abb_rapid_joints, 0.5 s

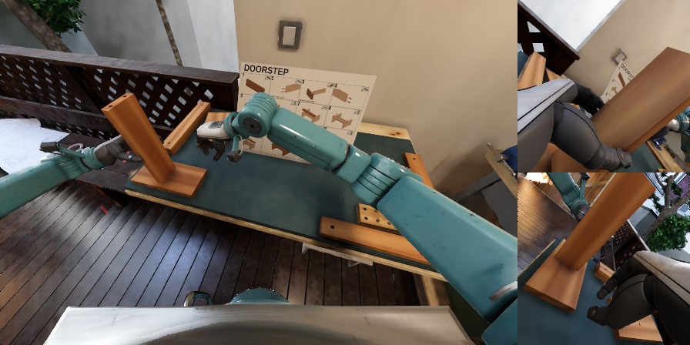R joints 68 6 -64 87 54 -58 9, 495 140 142, 9 22 -97, 45 86 24, 7, tips 15 31 125, 15 63 125, 6 43 74. L joints 54 63 -66 64 -3 71 157, 491 312 168, -27 -96 -1, -96 27 -1, 68, tips 18 -5 125, 22 -88 125, 5 -89 125. Torso joints 334. Base. Head 0 52. Camera 134 -1 509, 62 0 -78, 0 -100 0
T_ROB_R: MoveAbsJ [68.4,5.7,-64.3,87.5,54.1,-58.2,8.8], vmax, fine, tool0;
T_ROB_R: g_MoveTo 6.7;
T_ROB_R: Set_thumb [15.5,31.3,124.8];
T_ROB_R: Set_index [15.3,62.6,125.3];
T_ROB_R: Set_middle [6.2,43.5,74.4];
T_ROB_L: MoveAbsJ [53.8,62.6,-66.3,63.9,-2.5,70.7,156.6], vmax, fine, tool0;
T_ROB_L: g_MoveTo 68.3;
T_ROB_L: Set_thumb [18.0,-5.2,124.6];
T_ROB_L: Set_index [21.8,-88.3,125.4];
T_ROB_L: Set_middle [4.5,-88.7,125.3];
Set_torso [334.4];
Set_base [0.0,0.0,0.0];
Set_head [-0.1,51.5];

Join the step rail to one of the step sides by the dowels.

T_ROB_R: MoveAbsJ [68.5,5.6,-64.3,87.3,54.2,-58.2,8.7], vmax, fine, tool0;
T_ROB_R: g_MoveTo 6.6;
T_ROB_R: Set_thumb [15.4,31.4,124.7];
T_ROB_R: Set_index [14.9,63.2,125.7];
T_ROB_R: Set_middle [5.8,42.9,73.7];
T_ROB_L: MoveAbsJ [53.7,62.7,-66.6,64.1,-3.0,70.3,157.0], vmax, fine, tool0;
T_ROB_L: g_MoveTo 53.7;
T_ROB_L: Set_thumb [18.8,-50.1,114.5];
T_ROB_L: Set_index [20.1,-57.6,121.3];
T_ROB_L: Set_middle [4.2,-72.4,123.0];
Set_base [-0.2,0.0,0.0];
Set_head [0.0,51.4];
